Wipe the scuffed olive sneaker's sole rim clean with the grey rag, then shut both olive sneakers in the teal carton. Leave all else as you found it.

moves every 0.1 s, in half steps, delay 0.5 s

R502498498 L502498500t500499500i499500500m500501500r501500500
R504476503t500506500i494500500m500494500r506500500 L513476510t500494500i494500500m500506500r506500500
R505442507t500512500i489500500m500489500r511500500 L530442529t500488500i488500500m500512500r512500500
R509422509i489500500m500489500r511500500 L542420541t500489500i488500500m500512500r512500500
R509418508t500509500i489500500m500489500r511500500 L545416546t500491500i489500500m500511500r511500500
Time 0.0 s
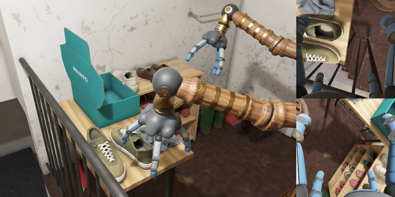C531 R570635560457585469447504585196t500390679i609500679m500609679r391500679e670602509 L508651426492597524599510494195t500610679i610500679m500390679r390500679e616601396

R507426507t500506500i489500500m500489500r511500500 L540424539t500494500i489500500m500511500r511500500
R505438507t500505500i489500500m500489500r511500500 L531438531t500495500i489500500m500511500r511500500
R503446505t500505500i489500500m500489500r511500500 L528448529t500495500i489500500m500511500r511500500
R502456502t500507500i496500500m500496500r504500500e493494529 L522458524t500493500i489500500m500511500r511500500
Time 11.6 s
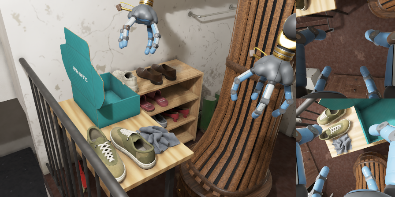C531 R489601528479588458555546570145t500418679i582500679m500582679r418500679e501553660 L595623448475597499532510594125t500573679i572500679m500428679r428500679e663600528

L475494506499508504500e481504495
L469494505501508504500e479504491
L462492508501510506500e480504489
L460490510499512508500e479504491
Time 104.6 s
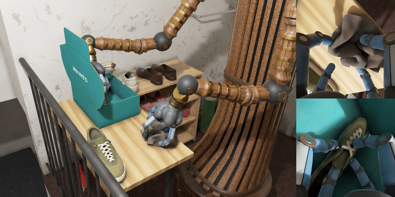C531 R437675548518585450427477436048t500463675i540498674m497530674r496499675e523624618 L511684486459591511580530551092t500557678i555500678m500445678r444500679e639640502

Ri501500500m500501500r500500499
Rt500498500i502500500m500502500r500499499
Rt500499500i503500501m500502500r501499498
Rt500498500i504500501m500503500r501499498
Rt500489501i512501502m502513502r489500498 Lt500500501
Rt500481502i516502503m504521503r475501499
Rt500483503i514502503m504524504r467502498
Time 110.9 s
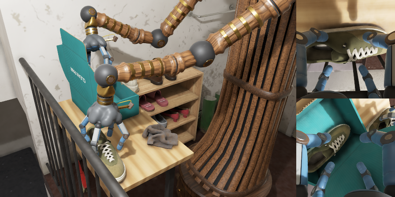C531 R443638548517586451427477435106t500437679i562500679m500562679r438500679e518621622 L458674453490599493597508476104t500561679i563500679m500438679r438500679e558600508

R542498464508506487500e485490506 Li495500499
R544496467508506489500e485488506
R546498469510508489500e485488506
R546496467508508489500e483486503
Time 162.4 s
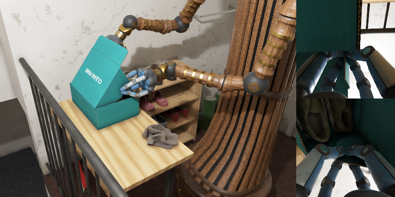C531 R436647586440570462420451535002t500489677i510500676m498511677r489501677e555616680 L473653528417514446548567444001t500510677i511499678m500490678r488501678e624639518

Rt500499500i501500500m500501500r499500500 Lt502476482r534485473
Rm500501500 Lt502476482
Rt500498500i502501500m500501500r499500500 Lt502476482
Rt500498499i502500499m501501499r499499499 Lt502476482
Rt500493500i506500500m501506499r494499499 Lt502476482m495541465
Rt500485501i514500501m502514499r487499500 Lt501476482
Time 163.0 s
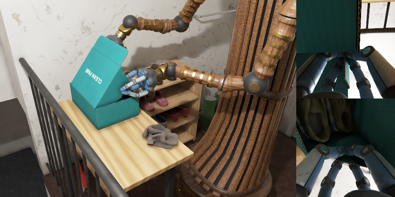C531 R436647586441571462420452535004t500488677i511500677m498512678r488501678e555616680 L473654528417513446548567443001t500510677i511499678m500490678r488501678e624639518

Rt500481502i519500502m502522500r479499500 Lt501476482r534484473
Rt500480501i521500502m503528499r473498500 Lt501476482
Rt500482501i520500502m502525500r470498499 Lt501476482
Ri515500501m500513501r474498498 Lt501476482
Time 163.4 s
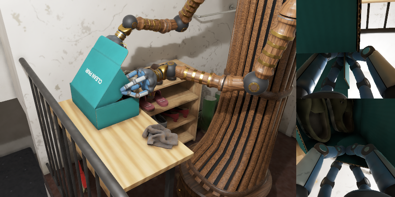C531 R436647586441572462419452534010t500486677i513500677m498515678r485501678e554615680 L473654528417513446548567443001t500510677i511499678m500490678r488501678e624639518

Rm500504502r493500501 Lt501476482
Rm499498502r504500502 Lt501476482
Rr509501502 Lt501476482
Lt501476482
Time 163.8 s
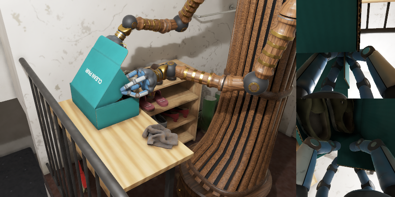C531 R436648586442572462419452534054t500464678i533500678m500538677r463500678e554615680 L473654527417513446548567443001t500510677i511499678m500490678r488501678e624639518

Lt501476482
Lt501476482
Rr501500500 Lt501476482
Lt501476482
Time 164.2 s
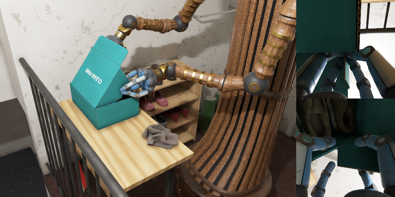C531 R436647586442572462419452534072t500455679i544500679m500546679r449500678e554615680 L473654527417513446548567443001t500510677i511499678m500490678r488501678e624639518

Lt501476482
Lt501476482
R504498501e495494507 Lt501476482
R517490511e489462543 Lt501476482
R533484522e481422580 Lt501476482r534483473
R542482529e477398595 Lt501476482
R544480531e476390589 Lt501476482i468508476
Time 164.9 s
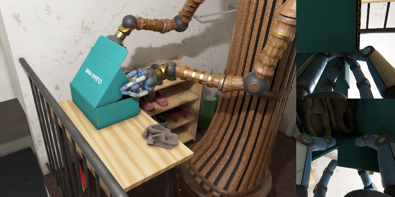C531 R436648586442572462419452534070t500455679i545500679m500545679r455500679e554615680 L473654527417513446548567443001t500510677i511499678m500490678r488501678e624639518

R538478530e478394575 Lt501476482
R527478533e478398561 Lt501476482
R502474541e467388555 Lt501476482
R474468550e456372550 Lt501476483
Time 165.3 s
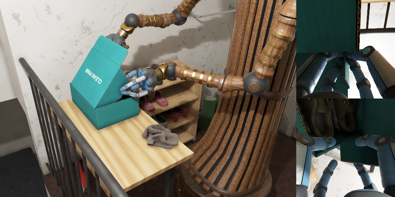C531 R441645590441572462419452534070t500455679i545500679m500545679r455500679e552602694 L473654527417513446548567443001t500510677i511499678m500490678r488501678e624639518

R453462551e454380535 Lt501476483
R446458546500498498500e458402520 Lt501476482
R446450522505492497500e442404505 Lt501476482
R448440496507488495500e422390492 Lt501476482
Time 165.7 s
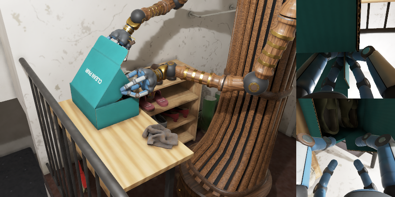C531 R446640598441572462419452535070t500455679i545500679m500545679r455500679e547579709 L473654527417513446548567443001t500510677i511499678m500490678r488501678e624639518

R447432479507486495500 Lt501476482
R445432475507484493500 Lt501476482
R446430473507484493500 Lt501476482
R448428473507484493500 Lt501476482
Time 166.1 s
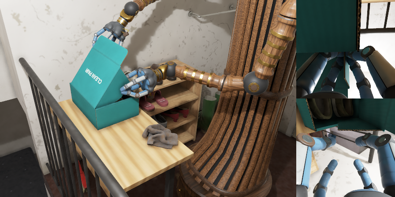C531 R435632607443573462418453532070t500455679i545500679m500545679r455500679e537556714 L473654528417513446548567443001t500510677i511499678m500490678r488501678e624639518

R450430472507484493500 Lt501476482
R454434468507486495500e452450458 Lt501476482
R477444454507492493500 Lt501476482
R504456440508502491500 Lt501476482r535483472
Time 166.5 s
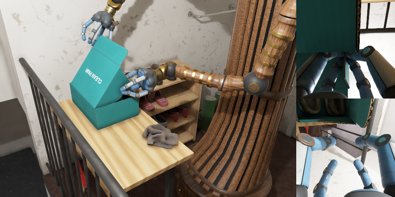C531 R423618602452578460413456520070t500455679i545500679m500545679r455500679e519531708 L473654528417513446548567443001t500510677i511499678m500490678r488501678e624639518

R522464427508510491500 Lt501476482
R533468420509512491500e451454439 Lt501476482
R537470419509512491500e452456436 Lt501476482m495541464
R537470419509512491500e454462434 Lt501476482
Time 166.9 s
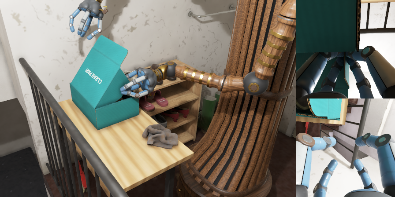C531 R414605596459582459409459510070t500455679i545500679m500545679r455500679e510519701 L473654528417513446548567443001t500510677i511499678m500490678r488501678e624639518

R537474423508512491500e457466430 Lt501476482
R540478427508510491500e459468427 Lt501476482
R552496442510506489500 Lt501476482
R566516456510502485500 Lt501476482i468508477
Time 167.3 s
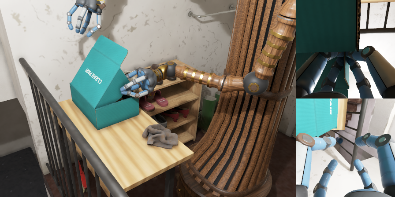C531 R419597578463587468407466514070t500455679i545500679m500545679r455500679e498508686 L473653527417513446548567443001t500510677i511499678m500490678r488501678e624639518

R574530467510500485500 Lt501476482
R573534473510500485500e477502456 Lt501476482
R552524482508500489500 Lt501476482
R522508491 Lt501476482
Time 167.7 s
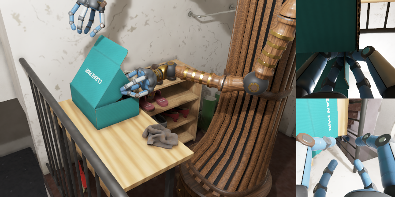C531 R428594563467592476406472519070t500455679i545500679m500545679r455500679e489501672 L473654527417513446548567443001t500510677i511499678m500490678r488501678e624639518

Lt501476482
Lt501476482
Lt501476482
Lt501476482
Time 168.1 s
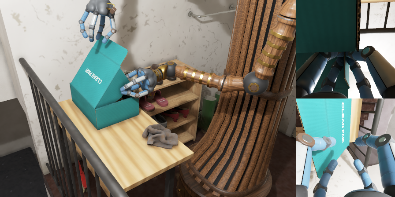C531 R442601557476596483404479518070t500455679i545500679m500545679r455500679e485501664 L473654527417513446548567443001t500510677i511499678m500490678r488501678e624639518

Lt501476482
R502500498 Lt501476482
Lt501476482
R502500498 Lt501476482
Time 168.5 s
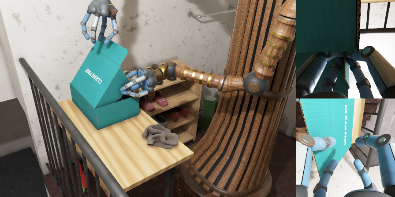C531 R442601557477596483404480518070t500455679i545500679m500545679r455500679e485501664 L473654528417513446548567443001t500510677i511499678m500490678r488501678e624639518

Lt501476482
Lt501476482
R507500505 Lt501476482
R520508515502502500500 Lt501476482
R531516523502502498500 Lt501476482
R533524523 Lt501476482
R529530521e504510513 Lt501476482
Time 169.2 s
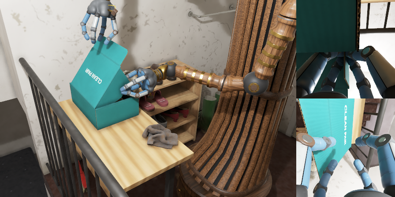C531 R442601557477596483404480518070t500455679i545500679m500545679r455500679e485502664 L473654527417514446548567443001t500510677i511499678m500490678r488501678e624639518

R526536514 Lt501476482
R518540511 Lt501476482
R515546508r499499501
R510548504500502502500t500495502r499498501
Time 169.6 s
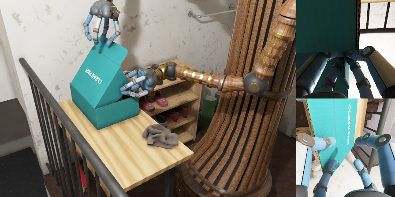C531 R445603560478596484404481518070t500455679i545500679m500545679r455500679e486502666 L473654527417514446548567443001t500510677i511499678m500490678r488501678e624639518

R500548498497502504500e490538496 Lt501476482
R495550493497500506500t500493503r498498501e489538492
R491550491t500493503r497499501e488540488 L502494500
R493544491497500504500e491538494
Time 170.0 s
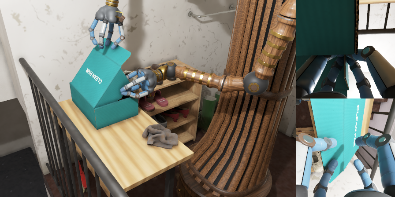C531 R450612563478596484404481518066t500460677i545500679m500545679r456501678e486507669 L472655528417514446548567443001t500511677i512500678m501491678r489501678e624639518

R497526491t500498501r495499503 Lt501476482
Rt500502499 Lt501476482
Rr496501502 Lt501476482
Rt500503499r497502501 Lt501476482
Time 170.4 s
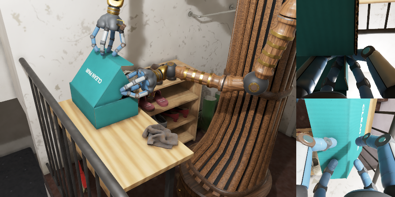C531 R450620563477596484404480519068t500458678i545500679m500545679r457499678e485511669 L472654528417514446548567443001t500511677i512500678m501491678r489501678e624639518

Rr498502501 Lt501485490i480504487m497527481r524492484
Rr499503501 Lt500497498i496501498m499505497r504498498
Lt500501500i501500500m500499500r499500500
Lt500501500i501500500m500499500r499499500
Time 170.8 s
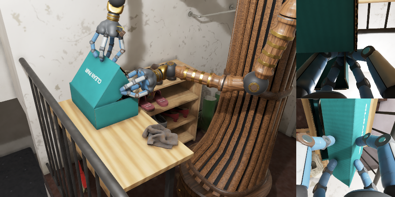C531 R449626562475596484404479519073t500452680i545500679m500545679r455498679e483516667 L472654527417514446548567443001t500511677i512500678m500490678r489501678e624639518

Rr499504501 Lt500501499i501500499m500499499r498499499
Rr500504500 Lt500502499i502501499m500498499r498499499
R498500500 Lt500508500i507501500m500491500r492498500
Rr500505500 Lt500516500i513501500m499486500r484497500
Rr500505500 Lt500522501i517500501m499481501r477497500
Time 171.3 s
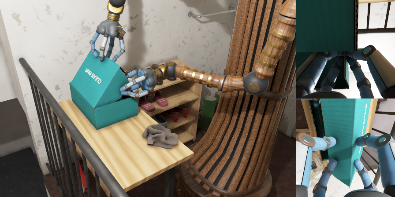C531 R449626562475595483404479519070t500455679i545500679m500545679r454498680e484516667 L472654528417514446548567443006t500514678i514499679m501488679r487502679e624639518

Lt500516501i515500501m499484501r477497499
Rr500505500 Lt500507501i512500501r488499500
Rr500505500 Lt500500501i510501501m499492501r498501501
Rm499499499 Li510502501m499494500r504501501
Ri498498499 Li509502501m499494500
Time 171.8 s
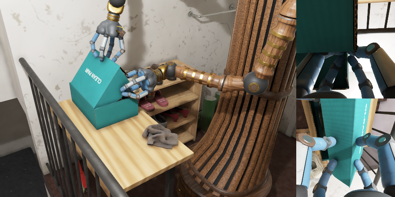C531 R449626562475595483404479519070t500455679i545500679m500545679r454499679e484516667 L472654528417514446548567443026t500525678i522500678m500479678r477501678e624639518

Rm499498499 Li509502501
Ri498497500 Li509503502m498495501
Ri497496500m498497499r500504501
hold
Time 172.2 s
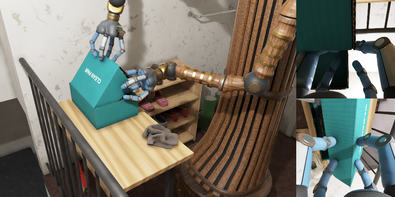C531 R449625562475595483404478519071t500455679i546502679m501546680r455500679e484516667 L472653527417514447548567443048t500536679i531498678m501468679r461500678e624639518

Ri497495499m498496499 L509504508i507503501m497495501
Ri496495499 L523500518
L536498526i507503501m496496501
Rm498497499 L544498529i506504501
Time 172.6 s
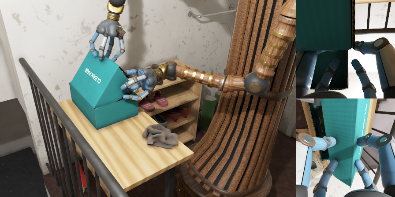C531 R449625562475595483404478520072t500455679i546502679m501546679r455500678e484516667 L472653527416515447548567443050t500535679i535499679m502466678r465500678e625639518

Rm497497499 L548498530m497498501
Rt500501499 L548498530
Ri498500499m497499500r501502500 L546498528i504505501m499501501
Rt500502499 L541492521i500502500m502503499
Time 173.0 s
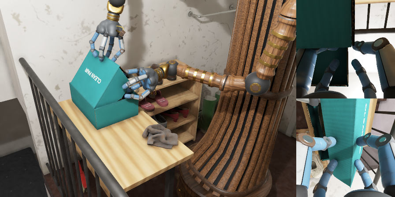C531 R448625562475595483404479520070t500455679i545500679m501545679r455500679e484516667 L475653529417515447548567443052t500535679i536499679m501464679r465500678e626639518

Ri499501499 L543488509i496499499
Ri499501500m497500501r502502500 L549480486i495497499
Ri500502500 L553474462
Ri501502501r502501500 L555470448i497498500m500501500
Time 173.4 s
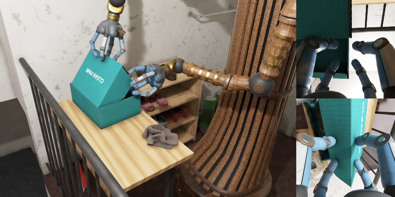C531 R449625562475595483404479519069t500454679i544497679m500543678r454501679e484516668 L485652536417514446548567443054t500535679i540503680m498462680r465500678e632640518

L556466442
Rr503501499 L555466438
Rt500502500i501500500m498500500 L547472449
Rr503500499 L527484472
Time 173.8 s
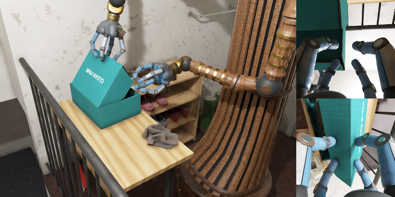C531 R449626562475595483404479519070t500455679i543498678m500544678r454501679e484516667 L494648535417514446548567443051t500535679i537501679m500464679r465500678e639640517

hold
Rm498500500
hold
Rr503500499
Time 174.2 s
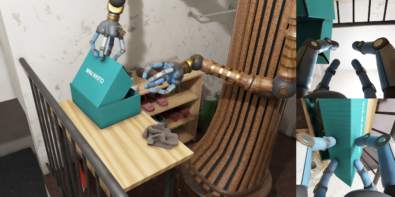C531 R449626562475595483404478519070t500455679i544500679m500544679r454501679e484516667 L506641521417514447548567443050t500535679i535500679m500465679r465500678e658640513

Rt500502499r503499499
L502500498
hold
Rm498501500
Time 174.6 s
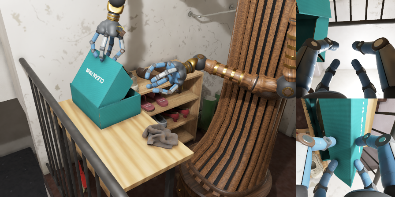C531 R449626562476595483404479519070t500455679i545500679m500544679r455501679e484516667 L507640520417514446548567443050t500535679i535500679m500465679r465500678e659640513

Rr501500500 L502500500
hold
Rm499500500
R506510503497498504500
R511524510492494509500
R516532515490494513500
R520532515490496515500t500499500m500499500r500501501
R520532513487498516500r499503501
R520532513485500516500e533564550
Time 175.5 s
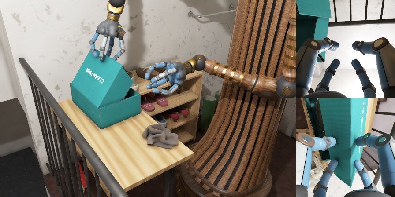C531 R449626562475595483404479519071t500455679i545500679m499545679r456500678e484516667 L507641520417514446548567443050t500535679i535500679m500465679r465500678e659640513

R520532513485500516500r498504501e537570548
R518532511487500518500m500499499e539576547
R517534511487500518500r498504501e545580548
R517536511487498516500r498504501
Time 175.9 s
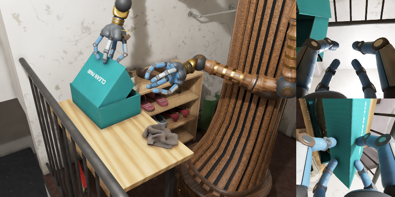C531 R451631565469592477405472517069t500457678i545500679m499545679r457498678e487523675 L507641520417514446548567443050t500535679i535500679m500465679r465500678e659640513

R515536510487498516500m500498500r498504501
R515538508485500518500
R513536508485500518500
R511536508487500518500r499504500e568580529
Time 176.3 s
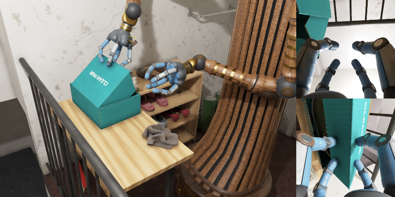C531 R456639568457584468410462520071t500455678i545500679m499546679r456499679e497541687 L507641520417514446548567443050t500535679i535500679m500465679r465500678e659640513

R509536506490500515500e559568522
R508534503492498511500r500504500
R504524503500498500500
R500512500510500485500i499499500m499497499r502504500
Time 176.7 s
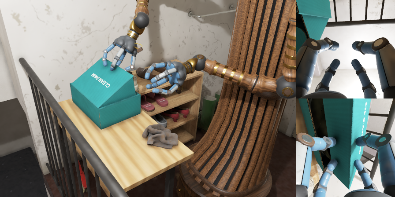C531 R458646570447575460415453525070t500455678i545500679m500545679r454500679e511560696 L507641520417514446548567443050t500535679i535500679m500465679r465500678e659640513

R498506498518500479500
R500504498520498479500r504504499
R502502500515498484500r505504499e444442469
R500500500m498498500
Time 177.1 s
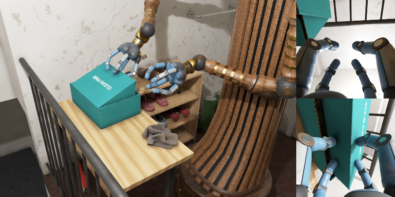C531 R460653571441568455419448527071t500455678i545501679m501546679r453500679e519570698 L507641520417514446548567443050t500535679i535500679m500465679r465500678e659640513

Rr506503499
R502498500500500500500i498499500r507503498
hold
Ri498499500r507503498
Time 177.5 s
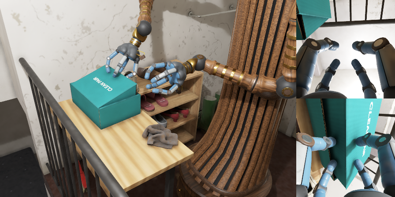C531 R461655572452580463412457522070t500455678i545500679m501545678r452500680e506558692 L506641520417514446548567443050t500535679i535500679m500465679r465500678e659640513

Rm497498500r507503498
R504498501r508502498
R511498506497498504500
R517498511497498506500r508502498
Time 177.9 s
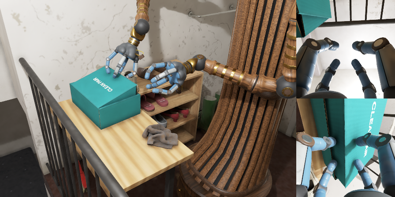C531 R461655572453581464412459522070t500455678i545500679m501545679r453501680e505557691 L507641520417514446548567443050t500535679i535500679m500465679r465500678e659640513

R518498511497498504500
R515504510498500502500r498498500e515506510
R509514506i499499499r495498501e508510503
R508520503e506512501
R506520501m499499499
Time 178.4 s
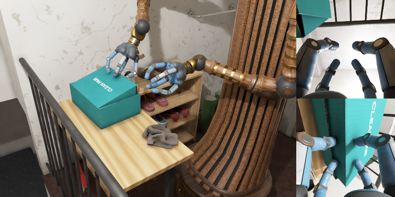C531 R462655573452580463412457522070t500455678i544500679m500545679r458502678e508558694 L506641520417514446548567443050t500535679i535500679m500465679r465500678e659640513

R506518503
R508518503i501500501
R506518503i501501500r499499500
R506518501m500499499
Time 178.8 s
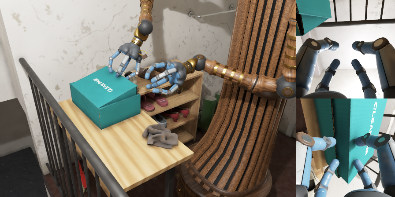C531 R464657574451579462413456522069t500455678i544499679m499544679r458501678e511560695 L507641520417514446548567443050t500535679i535500679m500465679r465500678e659640513

R504520501
R504520501
R504518501
R504518499m499498500e499508496
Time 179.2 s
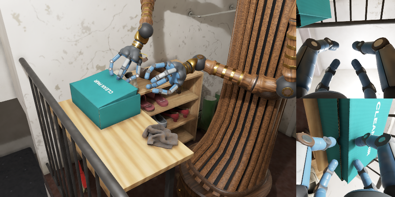C531 R465661575451579462413456522070t500455678i544500679m499545679r456501679e512564696 L506641520417514446548567443050t500535679i535500679m500465679r465500678e659640513

R504514499
hold
hold
R502494500t500498500i501500500m500499500r498500500 Li501500500m500499500
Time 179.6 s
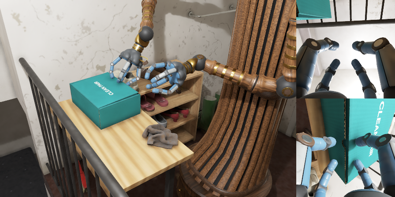C531 R465665575451579462413456522070t500455678i545500678m500545678r455500679e514567695 L506641520417514446548567443050t500535679i535500679m500465679r465500678e659640513

R506478503t500493500i507500500m500506500r493500500 Lt500506500i506500500m500494500r494500501
R508458503t500487500i513500500m500513500r487500500 Lt500512500i512500500m500488500r489500501
R508448503t500484500i517500500m500518500r483500500 Lt500516500i516500500m500484500r484500500
R503446507t500486500i514500500m500515500r486500500e490454511 Lt500514500i515500500m500485500r485500500
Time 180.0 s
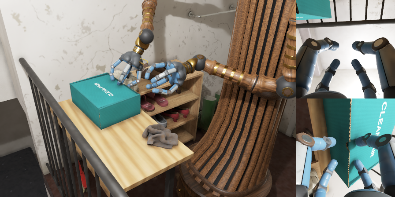C531 R465668575451579462413456522070t500455678i545500678m500545679r455500679e514568695 L506641520417514446548567443050t500535679i535500679m500465679r465500678e659640513

R496442510e488446510
R490436511e488438510
R484432514e490432511
R477426515e491424509 Li501500500
